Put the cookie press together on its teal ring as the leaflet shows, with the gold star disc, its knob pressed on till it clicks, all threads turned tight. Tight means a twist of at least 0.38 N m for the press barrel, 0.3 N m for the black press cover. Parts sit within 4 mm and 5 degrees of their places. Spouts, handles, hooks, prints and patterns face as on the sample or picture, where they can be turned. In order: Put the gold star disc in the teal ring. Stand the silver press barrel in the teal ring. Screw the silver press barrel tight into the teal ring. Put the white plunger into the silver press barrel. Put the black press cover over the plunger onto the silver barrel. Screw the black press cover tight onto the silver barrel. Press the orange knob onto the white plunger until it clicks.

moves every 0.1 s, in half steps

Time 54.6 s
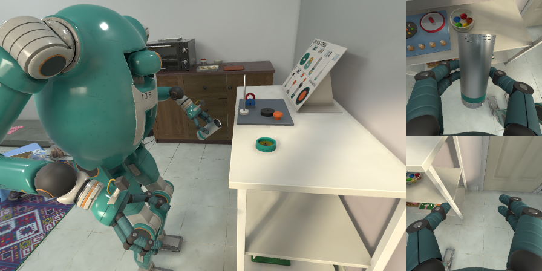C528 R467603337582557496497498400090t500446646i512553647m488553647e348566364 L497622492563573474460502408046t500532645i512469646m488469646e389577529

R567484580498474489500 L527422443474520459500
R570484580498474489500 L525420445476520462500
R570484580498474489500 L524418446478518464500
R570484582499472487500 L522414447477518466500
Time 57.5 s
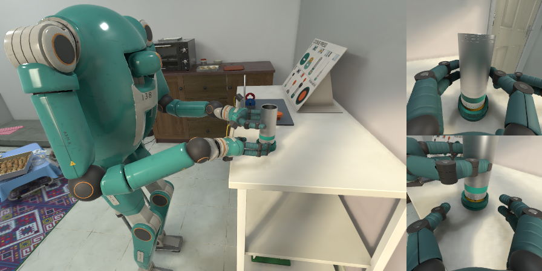C528 R535600411579529554559488420090t500446646i512553647m488553647e417590361 L546586420573500432432500427046t500532645i512469646m488469646e445591506

L500516500
L500514500
hold
L500508500
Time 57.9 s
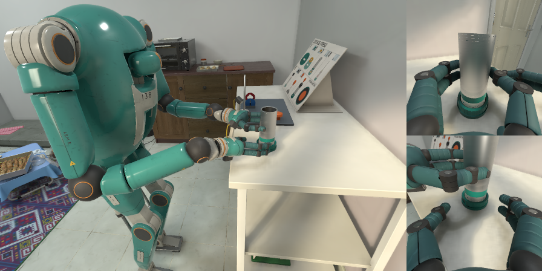C528 R535600411579529554559488420090t500446646i512553647m488553647e417590361 L546588420573499432432501427046t500533645i512469646m488469646e446591507

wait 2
L500506500t500481495i500515496m500515496
L500504500t500501500i500501500m500501500
L500502500t500501500i500499500m500499500
L501500499t500503500i500498500m500498500
Lt500503500i500496500m500496500
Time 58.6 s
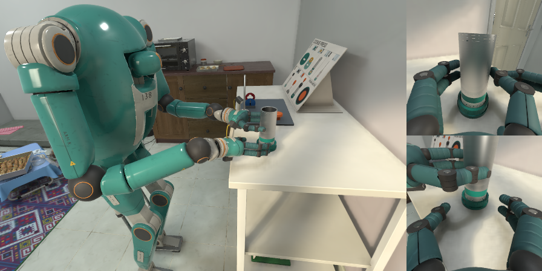C528 R535600411579529554559488420090t500446646i512553647m488553647e417590361 L546588420573500432432500427051t500535645i512467646m488467646e446591506

L500496500501502501500t500507500i500492500m500492500
L500488500507510507500t500512500i500487500m500487500
L503478500513522515500t500510500
L504470502522532518500t500506500
